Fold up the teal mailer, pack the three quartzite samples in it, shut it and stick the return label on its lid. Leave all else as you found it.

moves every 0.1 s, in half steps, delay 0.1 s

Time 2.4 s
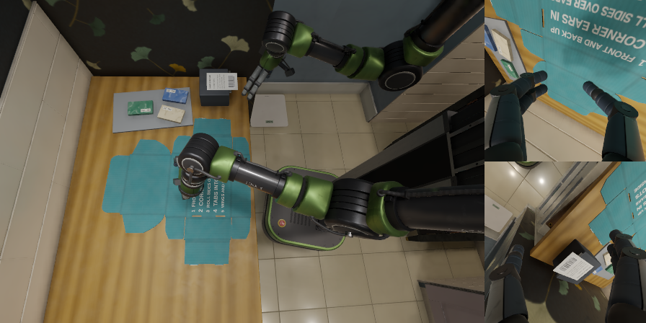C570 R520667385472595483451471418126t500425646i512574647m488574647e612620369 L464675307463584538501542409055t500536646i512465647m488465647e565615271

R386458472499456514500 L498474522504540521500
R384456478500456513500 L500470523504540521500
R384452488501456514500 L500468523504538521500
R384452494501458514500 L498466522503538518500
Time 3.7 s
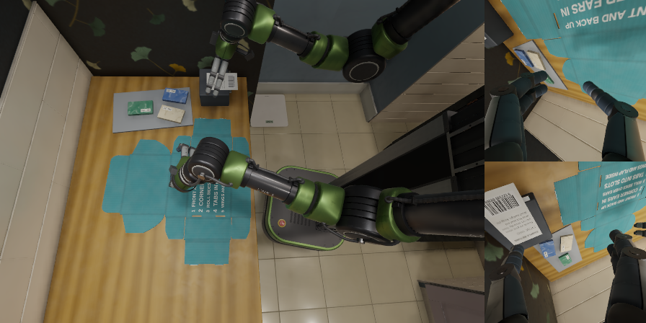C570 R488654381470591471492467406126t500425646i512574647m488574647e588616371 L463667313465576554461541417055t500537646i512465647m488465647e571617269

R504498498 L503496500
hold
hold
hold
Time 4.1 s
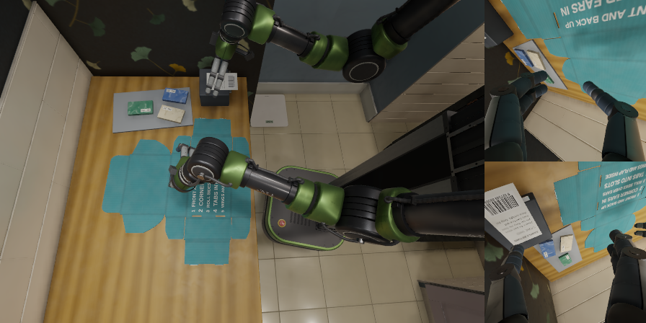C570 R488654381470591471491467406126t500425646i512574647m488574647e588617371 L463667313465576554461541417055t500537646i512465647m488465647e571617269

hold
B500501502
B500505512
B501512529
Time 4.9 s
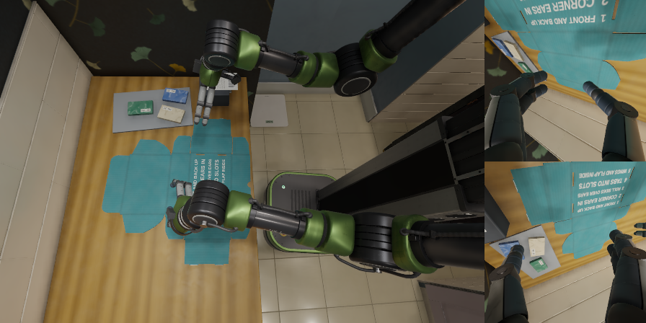C570 R475655341476591466509467406126t500425646i512574647m488574647e577617354 L463667270455576547477541412055t500537646i512465647m488465647e577617250

B501516537
B501507518
hold
hold
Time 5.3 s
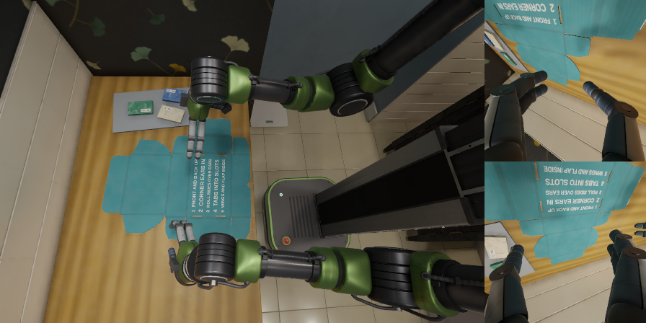C570 R474654331477591465514467406126t500425646i512574647m488574647e573617347 L465667260453576545481541411055t500537646i512465647m488465647e580617243

hold
hold
hold
hold
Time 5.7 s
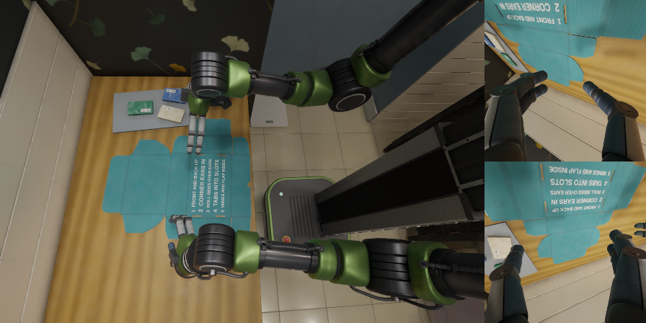C570 R474655333477591464514467407126t500425646i512574647m488574647e573617347 L464667261453576544481541411055t500537646i512465647m488465647e580617243

R503498497
hold
hold
hold
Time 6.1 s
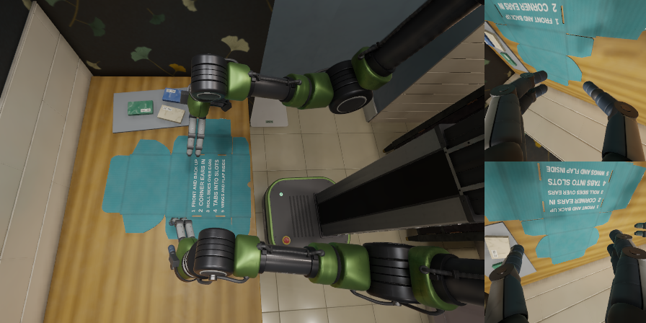C570 R474655332477591465514467407126t500425646i512574647m488574647e573617347 L464667261453576545481541411055t500537646i512465647m488465647e580617243

hold
hold
hold
R503496500
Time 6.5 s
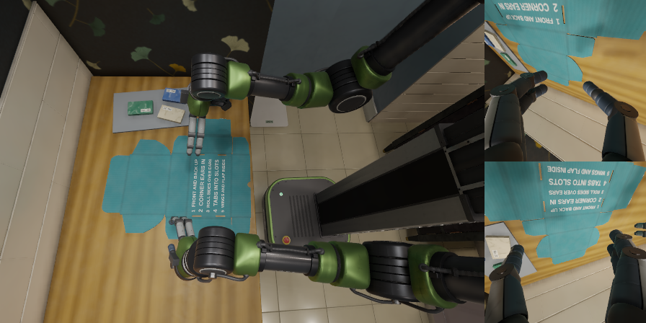C570 R474655332477591465514467407126t500425646i512574647m488574647e573617347 L464667261453576545481541411055t500537646i512465647m488465647e580617243

Re493512499 L503496500e497512500
Re491522498 Le497524500
R502500501e488530498 L502498501e494532501
Re488528498 Le494530501
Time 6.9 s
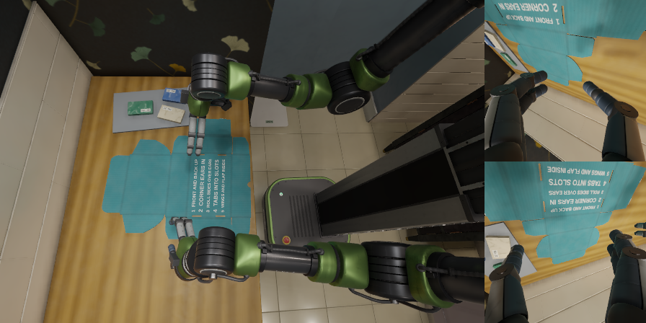C570 R474655332477591465514467407126t500425646i512574647m488574647e572619347 L465667261453576544481541411055t500537646i512465647m488465647e580620243

L500500500
R501498498 L503500500
L503498500
hold
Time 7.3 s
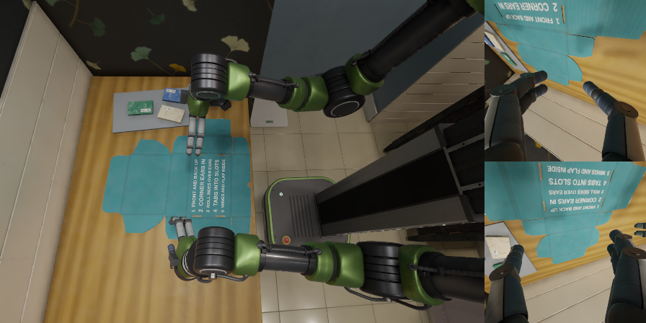C570 R474654332477591465514467407126t500425646i512574647m488574647e571622347 L464667261453576545481541411055t500537646i512465647m488465647e580623243

hold
hold
R490530510 L499528502
R476560520 L496556502500502500500
R467582528 L496578502
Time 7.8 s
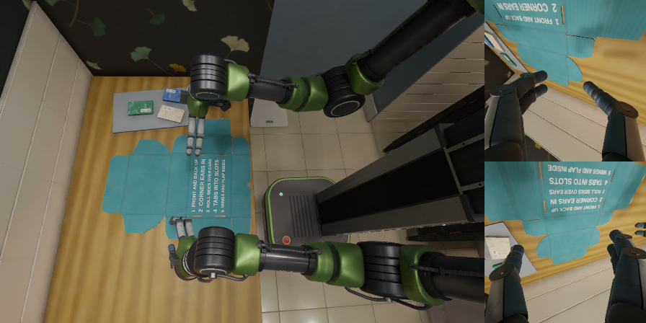C570 R471660334477591464514467407126t500425646i512574647m488574647e571622347 L464672261453576545481541411055t500537646i512465647m488465647e580623243

R463588529 L494584501500502500500
R465590528500502500500 L497586500
R469590526 L500582500
R478592518 L504558501
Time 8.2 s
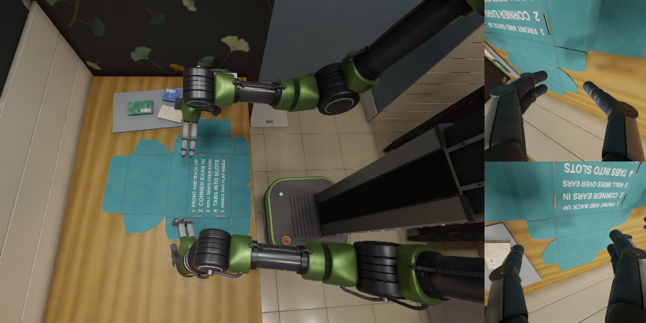C570 R465674338478591464513467407126t500425646i512574647m488574647e567620348 L463685261454576545480541411055t500537646i512465647m488465647e577622243

R491592508 L504532501
R499574504 L503518500
R504552501 L503518500
R504534501 L501522498
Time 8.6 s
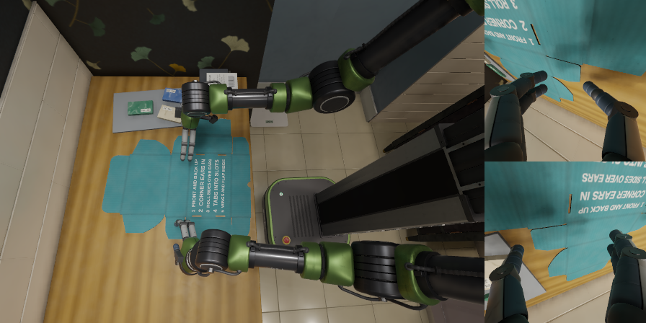C570 R464688339477591464513467407126t500425646i512574647m488574647e565619348 L463691261454576545480541411055t500537646i512465647m488465647e577622243

R503526500 L501522498
hold
L503506500
R503504500
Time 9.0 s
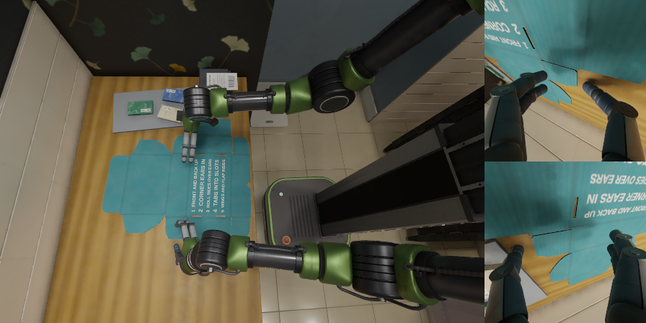C570 R464690339477591465513467406126t500425646i512574647m488574647e564619348 L463693261453576545480541411054t500536645i512465647m488465647e576621243

hold
hold
R518502484 L523502519
R534502471 L540502533
R540502470 L546502529
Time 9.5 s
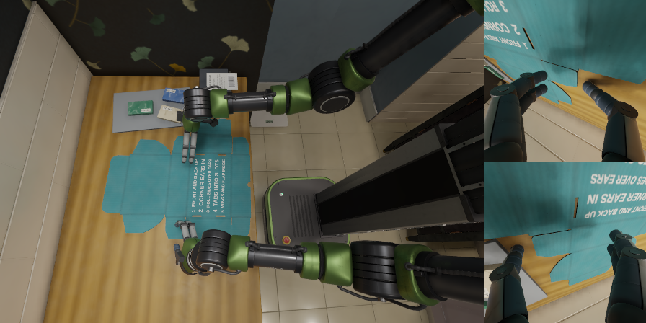C570 R465691338477591466513468406126t500424645i512574647m488574647e566620348 L464693262453576545480540411054t500536645i512465647m488465647e578622244

R533502478 L538502513
R532502482 L537502496t500502500
R536502481t500502501 L541502487
R547502477t500503501 L553502479
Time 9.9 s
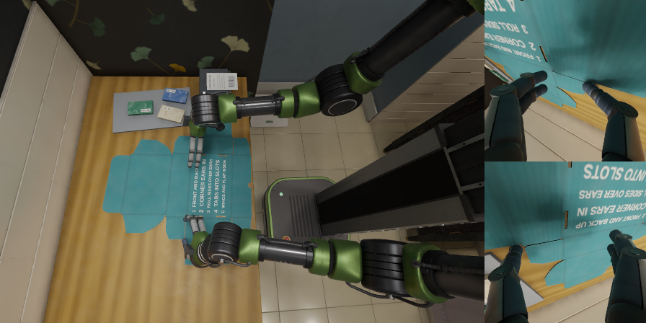C570 R470691335477591466513468406126t500423645i512574647m488574647e571622347 L470693265453576545480540411054t500536645i512465647m488465647e584624243

R558502473 L565502473
R568500470 L576502469
R573500467t500503502 L582502469
R575500465 L585502468
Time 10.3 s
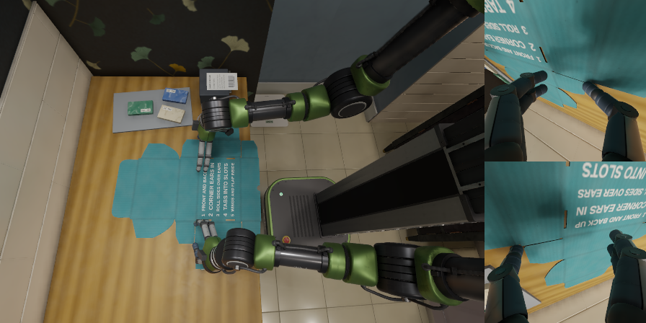C570 R479691331477591466513468406126t500425645i512574647m488574647e581624347 L481693260453576545480540411054t500536645i512465647m488465647e596626241

R575502465 L585502466t500503501
R571502467 L581502467
R566502469 L576502469
R558502473t500502500 L568504473
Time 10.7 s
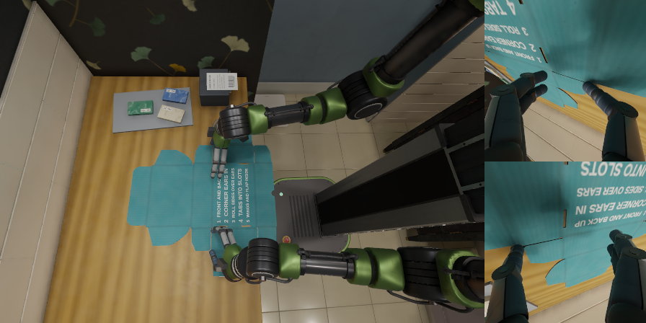C570 R491691325477591466513468406126t500425646i512574647m488574647e591626348 L494693255453576545480540411054t500536646i512465647m488465647e610626240

R550502476 L559504478
R538502482 L544504484
R529502487 L532504490
L519504495
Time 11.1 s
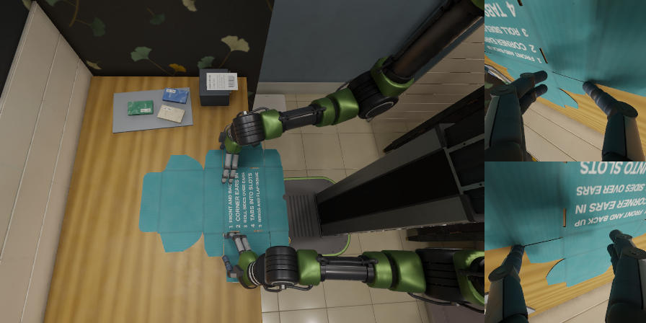C570 R498691322477591466513468406126t500425645i512574647m488574647e596626349 L502693252453576545480540411054t500536646i512465647m488465647e617625240

hold
hold
Lt500503500
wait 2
R502488501t500503501i500499500m500499500 L501490496
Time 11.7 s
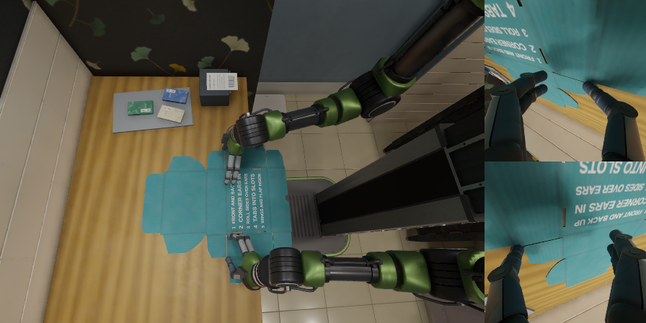C570 R499691321477591465513468406126t500425645i512574647m488574647e597626349 L504693251453576545480540411054t500536645i512465647m488465647e618625240

R493476505t500509503i500494502m500494502 L498480493500502497500t500501500i500501500m500501500
R474466513487504497500t500517505i500487504m500487504 L503478487495512493500t500496499i500504499m500504499
R456462519477508497500t500518504i500486504m500486504 L510486485489524488500t500489499i500507499m500507499
R443462526468512495500t500496497i500502498m500502498 L518494484484532485500t500497500i500502500m500502500
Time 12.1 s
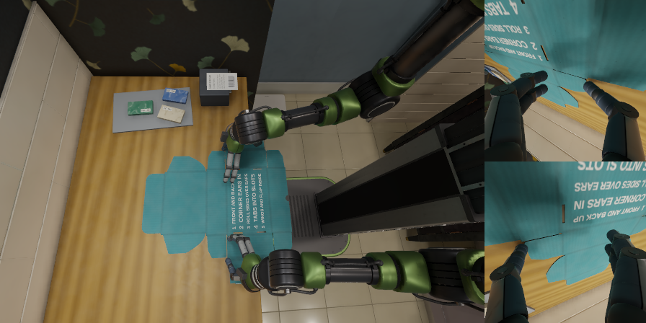C570 R496686322478589460511462408105t500441650i512563650m488563650e594626349 L504690250459579545476539411047t500533645i512468646m488468646e617626240

R439464528465514495500t500492496i500505497m500505497 L522498482481536485500t500496500i500504500m500504500
R439466528465512495500t500494496i500504497m500504497 L524500480481536485500t500491498i500509499m500509499
R442468527465512495500t500501498i500499498m500499498 L522500482481536485500t500498500i500502500m500502500
R442468527465512495500t500503499i500497499m500497499 L522498482481536482500t500493499i500505499m500505499
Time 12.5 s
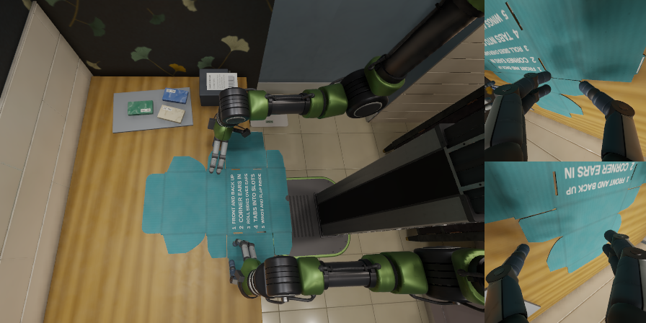C570 R485680326477580445503444417114t500435646i512566647m488566647e585625349 L508691246476587544461532414034t500526644i512474646m488474646e614626240

R442470527465514495500t500505500i500496500m500496500 L522498482481538482500t500502502i500499501m500499501
R441476522467512499500t500505500i500495500m500495500 L522498482481538482500t500499500i500502500m500502500
R440482513469510503500t500505500i500495500m500495500 L521500481481538485500t500502501i500499501m500499501
R439490502472508509500t500504500i500496500m500496500 L521498481481536485500t500497500i500502500m500502500
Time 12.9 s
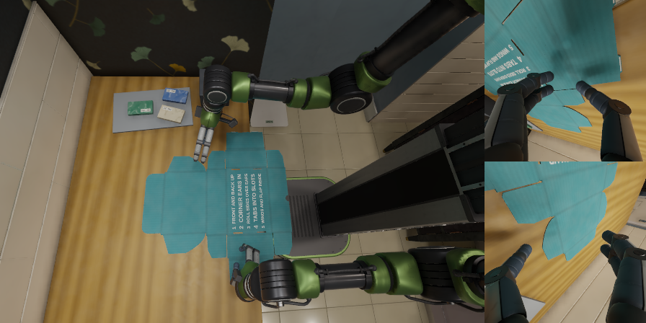C570 R476676330475570433497430428104t500440645i512561647m488561647e575623352 L512691244492592538447529420033t500525645i512475646m488475646e611626240

R437496495474508513500t500505500i500495500m500495500 L521498481481536485500t500499500i500502500m500502500
R436500490476508514500i500495500m500495500 L519498482481536482500t500495499i500504499m500504499
R438502488477508515500t500505500i500495500m500495500 L519500482481536482500t500498500i500503500m500503500
R437504485477508515500i500495500m500495500 L521498484483536483500t500496499i500503499m500503499
